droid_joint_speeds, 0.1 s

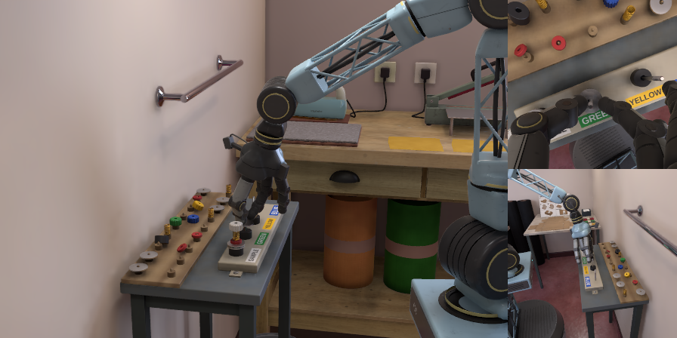R joints -21 -4 -36 126 -12 42 117, 534 -173 69, 24 -17 -96, -57 -82 1, 13, tips 0 -19 176, 30 100 174, 0 18 179, -30 100 174. Torso joints 274. Camera 495 1294 607, 2 -96 -28, -100 -2 0

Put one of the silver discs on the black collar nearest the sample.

[0.00, 0.04, 0.00, 0.04, 0.02, -0.07, 0.00, 1.00, 0.000, 0.000, 0.000, 0.000, 0.000, 0.000, 0.000, 0.000, 0.000, 0.000, 0.000, 0.000, 0.000]
